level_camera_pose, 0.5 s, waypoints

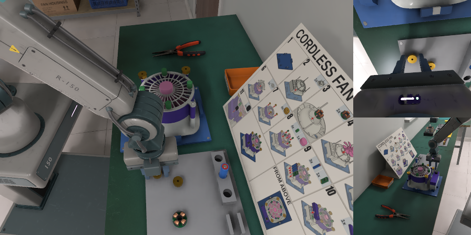R -75 531 247, 0 100 -1, 99 0 11, 36. Camera 542, -4 78 62, 100 5 0
R481633312500600499599500511036

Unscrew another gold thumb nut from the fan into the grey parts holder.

R483618317499600499586500450036
